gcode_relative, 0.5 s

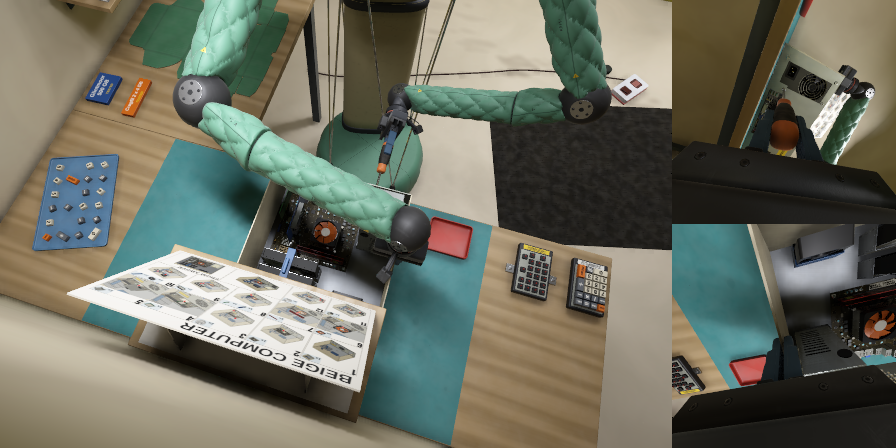R 810 20 162, 0 0 -100, -24 -97 0, 3. L 450 8 44, 97 -23 0, 5 22 98, 29. Base. Camera 1102 -98 1138, -36 -3 -93, -5 100 -1

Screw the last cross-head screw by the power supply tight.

T1 G91 G1 X-0.4 Y0.5 Z0.3 A0.0 B0.0 C0.0 S0.0
T2 G91 G1 X-1.2 Y0.5 Z1.4 A-59.7 B12.0 C-7.1 S0.1
